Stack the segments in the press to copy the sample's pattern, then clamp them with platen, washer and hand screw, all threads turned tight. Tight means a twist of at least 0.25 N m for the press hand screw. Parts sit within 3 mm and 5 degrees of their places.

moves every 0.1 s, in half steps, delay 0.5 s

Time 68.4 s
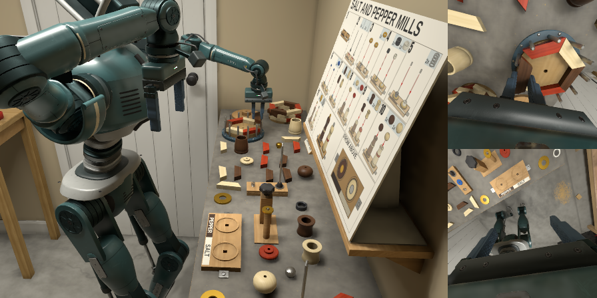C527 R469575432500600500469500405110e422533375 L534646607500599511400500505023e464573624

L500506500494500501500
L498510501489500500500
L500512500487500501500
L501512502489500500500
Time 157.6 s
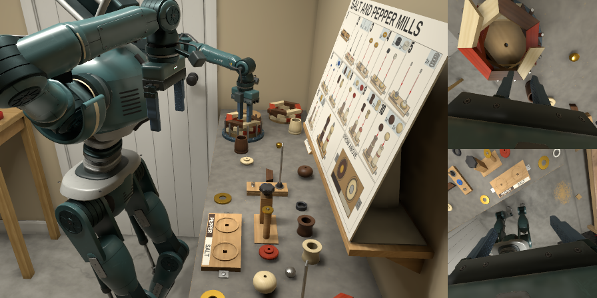C527 R469575432500600500469500405110e422533376 L522640583500600500573500432036e460573625

L532500374498464501500e601486418
L532498379500466500500
L530500380500466500500
L530502384499468498500
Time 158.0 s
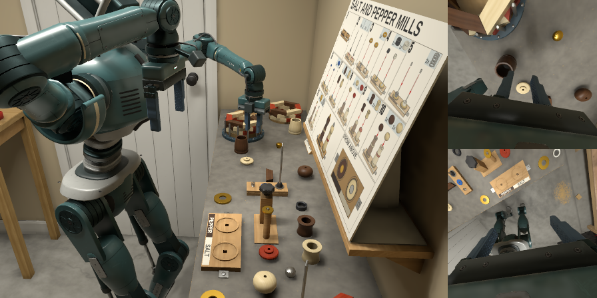C527 R469575432500600500469500405110e422533376 L527640559500600500586500450036e478572619

L524514406499474498500
L517528434497482499500
L510532463497490499500
L504526485
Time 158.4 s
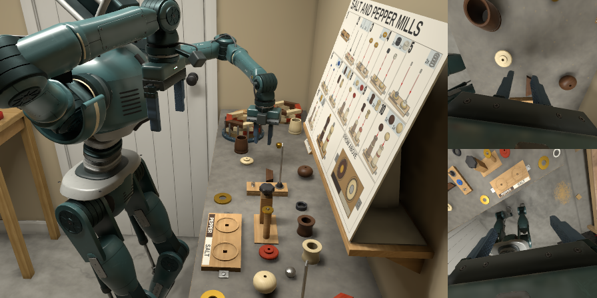C527 R469575432500600500469500405110e422533376 L534640533500600500596501473036e499570602

L501516497500498500500
hold
hold
hold
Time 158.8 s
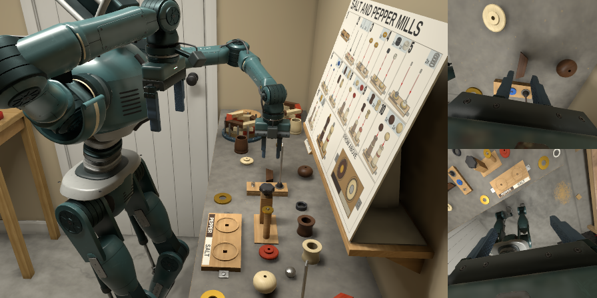C527 R469575432500600500469500405110e422533376 L538644515500600500599500490036e511572584

hold
L500508500
L498518501
L496534502
L495548502e502512495
L496554502
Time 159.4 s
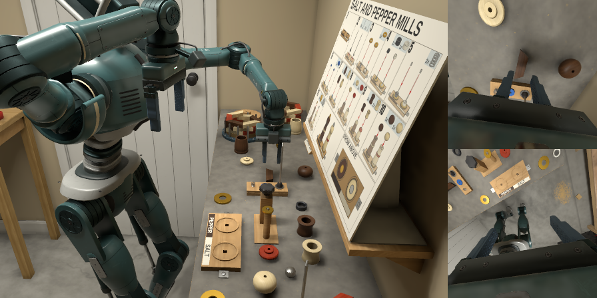C527 R469575432500600500469500405110e422533375 L539646514500600500600500491036e512573582

L497548499
L498538501
L500526500
L500512500
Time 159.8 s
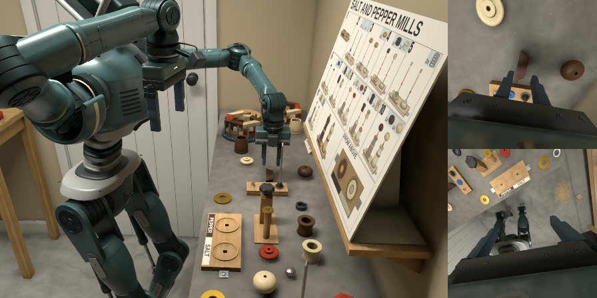C527 R469575432500600500469500405110e422533375 L538650514500600500600500491036e512575582

hold
hold
hold
L500500500500502500464
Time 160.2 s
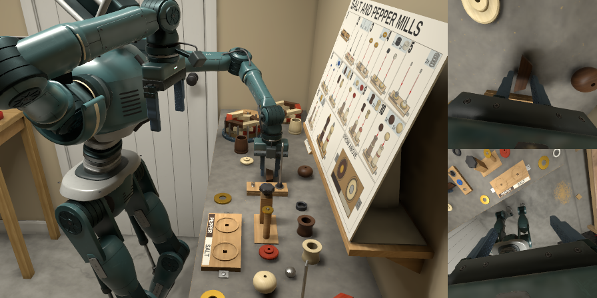C527 R469575432500600500469500405110e422533376 L538660514500600500600500491036e512579580

hold
hold
hold
hold
hold
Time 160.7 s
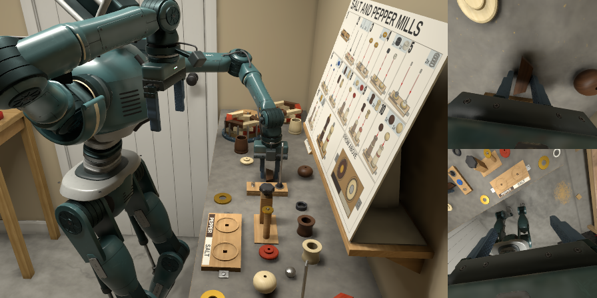C527 R469575432500600500469500405110e422533376 L538662514500600500600500491036e512580580

L500488500
L500472500
L502444499
L501424502
L499418512500506500500
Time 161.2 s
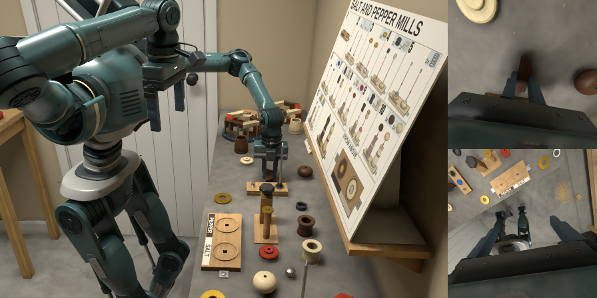C527 R469575432500600500469500405110e422533376 L538662514500600500600500490023e512580580

L496426526500514500500
L494450551500528500500
L493474578500542500500
L491492603500556500500e445490579
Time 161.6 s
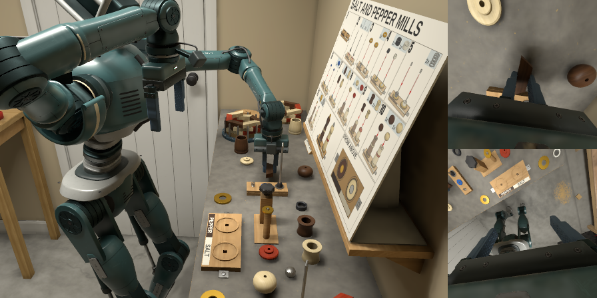C527 R469575432500600500469500405110e422533376 L538654514500600500600500490023e512577581

L490498620502568499500
L488500630502574499500
L486502631503574501500
L486502631503574501500
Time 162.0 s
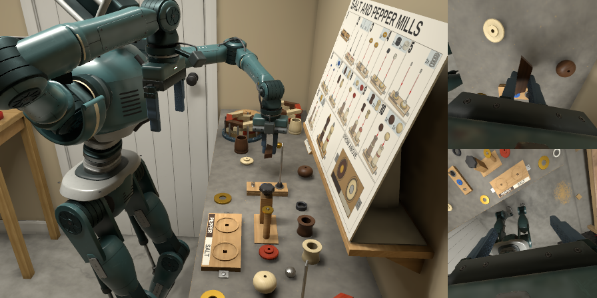C527 R469575432500600500469500405110e422533376 L537640522501600499597499475023e508571589

L488502630502574499500
L487500635502576499500
L487500635502576499500
L488500632503576501500
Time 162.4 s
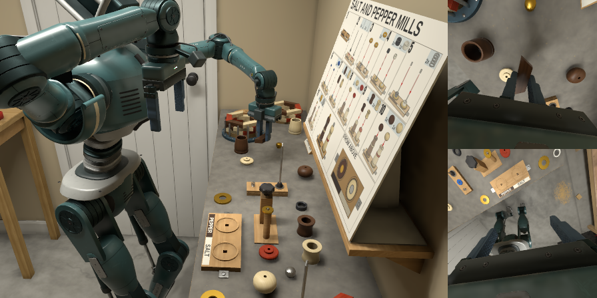C527 R469575432500600500469500405110e422533375 L534640552500600499569499427023e489571611

L488500630503574501500
L489500628502574499500
L487502619502568499500e450508511
L491502603502558499500e463508505
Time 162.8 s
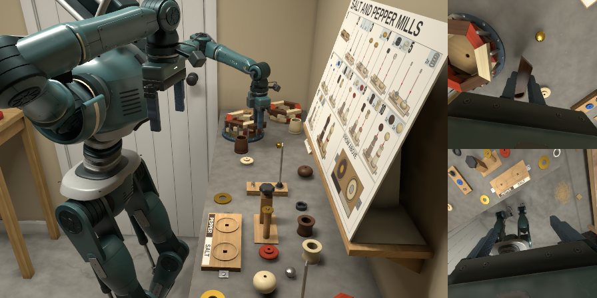C527 R469575432500600500469500405110e422533375 L531640580501600499521499402023e470572622

L494502579501546502500e477508503
L497504552501532502500
L497506532502518499500
L498504514502508499500
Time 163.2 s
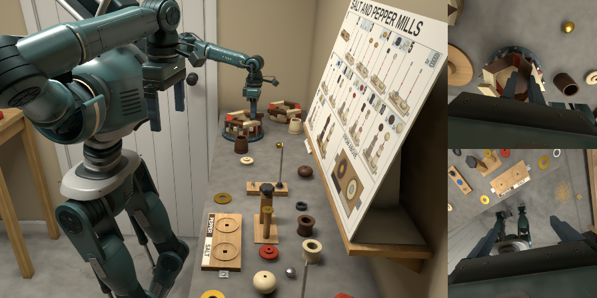C527 R469575432500600500469500405110e422533375 L529640604501600499475499403023e459572626

hold
hold
hold
hold
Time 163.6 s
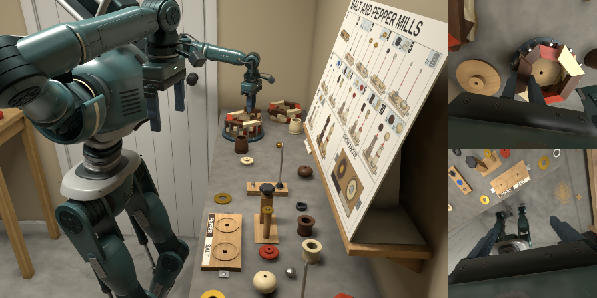C527 R469575432500600500469500405110e422533375 L528641619500600499448499415023e454574627

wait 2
L502506495
L502514490498500501500
L499518494
L498520501
L497516503500500500500
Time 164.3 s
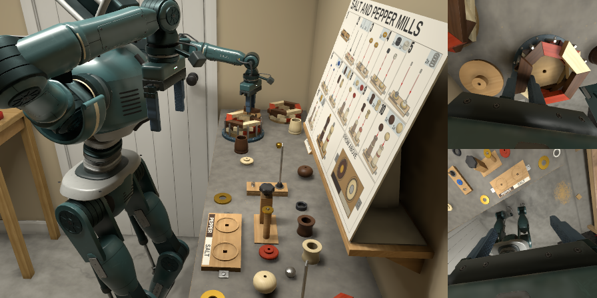C527 R469575432500600500469500405110e422533376 L528641620500600500446500416023e453574627

L497512503
hold
hold
hold
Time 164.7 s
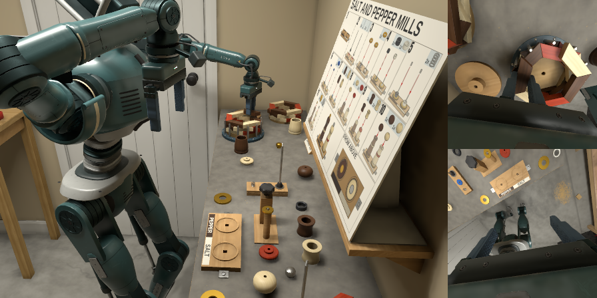C527 R469575432500600500469500405110e422533376 L528644619500600499446499416023e454574627

hold
hold
L500500500500500500513
hold
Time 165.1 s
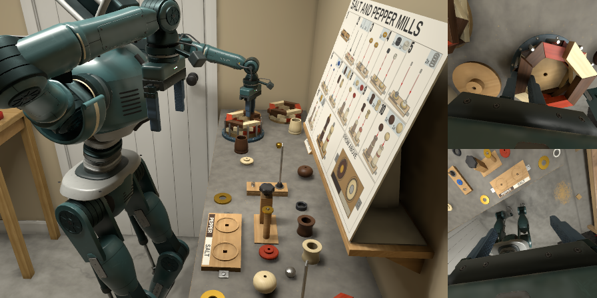C527 R469575432500600500469500405110e422533376 L527646619500600499446499416023e455574627

hold
hold
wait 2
R504504498501508502484 L499490498
R511510495502518504500 L497478493500498500500
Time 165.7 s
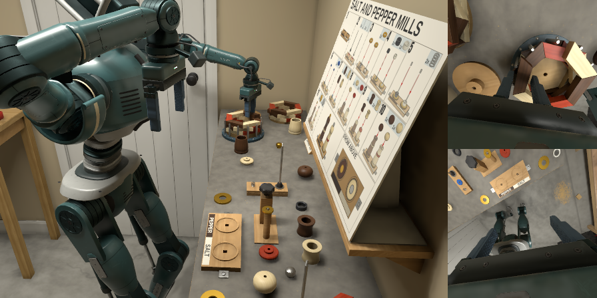C527 R469575432500600500469500405110e422533376 L527646619500600499446499416036e455574627

R522522490503536507500 L490468474500492500500
R531532486507552510500 L484466448500484500500
R542542481511572515500e515514495 L474476417500474500500
R554552478515588515500e513516494 L468490394500466500500
R562558477519600513500e509524490 L463496381500462500500
R568560476522604510500e502530486 L460498375498462501500
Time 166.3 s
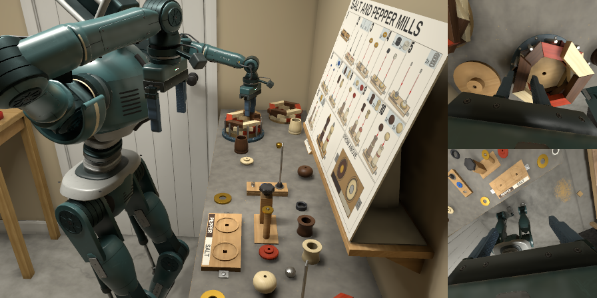C527 R471577431498600501460500408097e423534375 L527643618500600499447499415036e453574627

R572560475524606505500e495534483 L459498378498462501500
R576562473527608501500e487536482 L461498382498462501500
R577560472526608495500e483534481 L466498399498468501500
R579560471525608491500e482530484 L472498418498474501500
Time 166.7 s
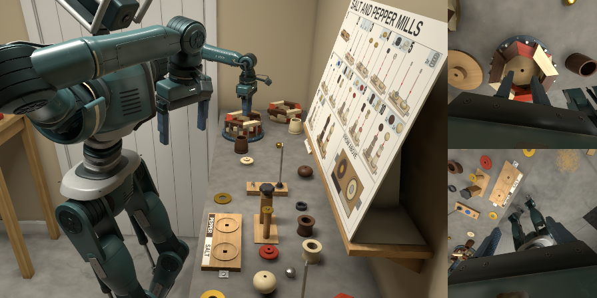C527 R479585428491599510423500437094e426536375 L522639603500600500462500408036e451573627

R580558469522606486500e484536483 L482498445498482501500
R579558465518604481500e491528489 L490500467498490501500
R569550467513592481500e501510497 L495500485
R557542470510580483500e513508501 L498500495500498500500
